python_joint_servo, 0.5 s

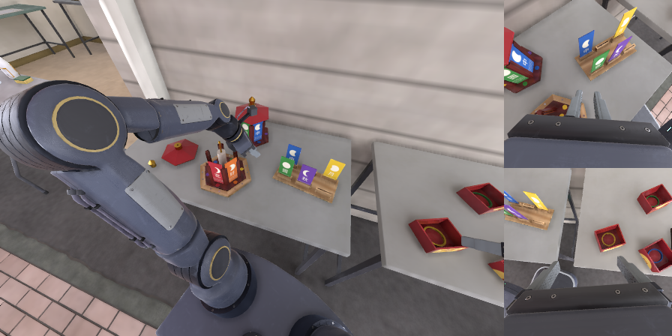R joints 15 -9 -2 106 2 56 -46, 408 -328 279, 46 21 -86, 41 -91 0, 110. L joints 12 0 -7 115 13 40 -65, 429 288 195, 45 -30 -84, -56 -83 0, 22. Torso joints 426. Camera 35 42 674, 53 34 -78, 55 -84 0
right.servo_j([0.255, -0.161, -0.033, 1.843, 0.032, 0.971, -0.809])
right.gripper.move(0.110)
left.servo_j([0.202, -0.007, -0.118, 2.007, 0.221, 0.702, -1.139])
left.gripper.move(0.022)
torso.move(0.426)

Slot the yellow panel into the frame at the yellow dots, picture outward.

left.servo_j([0.081, 0.294, 0.011, 1.762, 0.233, 0.787, -1.240])
left.gripper.move(0.027)
